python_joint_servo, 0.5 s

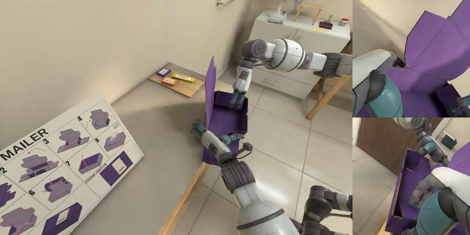R joints 78 40 -49 97 90 -80 -52, 688 -108 848, 1 1 -100, -10 99 1, 48, tips 18 24 153, 30 90 154, 6 94 154. L joints 39 43 -28 113 61 -25 64, 687 92 845, 13 -94 -31, -99 -15 6, 119, tips 21 37 135, 30 -153 136, 6 -155 136. Torso joints 415. Base. Camera 581 588 1416, 38 -56 -74, -82 -58 2
right.servo_j([1.361, 0.692, -0.861, 1.701, 1.567, -1.398, -0.908])
right.gripper.move(0.048)
right.move_thumb(0.018, 0.024, 0.153)
right.move_index(0.030, 0.090, 0.154)
right.move_middle(0.006, 0.094, 0.154)
left.servo_j([0.684, 0.756, -0.489, 1.970, 1.061, -0.432, 1.110])
left.gripper.move(0.119)
left.move_thumb(0.021, 0.037, 0.135)
left.move_index(0.030, -0.153, 0.136)
left.move_middle(0.006, -0.155, 0.136)
torso.move(0.415)
base.move(0.000, 0.000, 0.000)

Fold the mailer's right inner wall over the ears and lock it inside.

right.servo_j([1.357, 0.688, -0.870, 1.694, 1.555, -1.396, -0.905])
right.gripper.move(0.033)
right.move_thumb(0.022, 0.033, 0.152)
right.move_index(0.030, 0.088, 0.154)
right.move_middle(0.006, 0.093, 0.154)
left.servo_j([0.688, 0.754, -0.489, 1.966, 1.061, -0.434, 1.111])
left.move_thumb(0.021, 0.029, 0.140)
left.move_index(0.030, -0.148, 0.140)
left.move_middle(0.006, -0.151, 0.138)
